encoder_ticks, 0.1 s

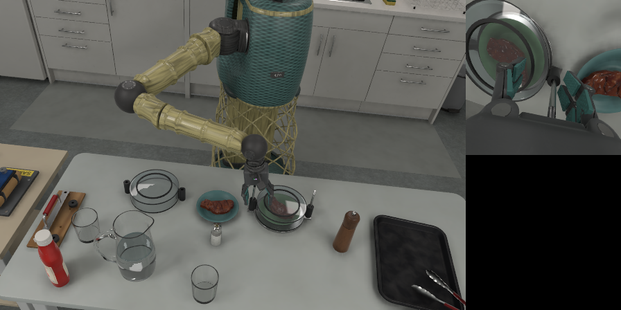R joints 79 50 94 109 84 78 74, 713 -169 72, 5 16 -99, -26 -95 -17, 72. Torso joints 567. Base. Camera 1621 -478 1071, -74 17 -65, 16 99 7
2942,2620,3114,3291,3004,2938,2887,72,567,0,0,2048

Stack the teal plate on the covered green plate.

2966,2623,3120,3299,3026,2956,2891,72,567,0,0,2048
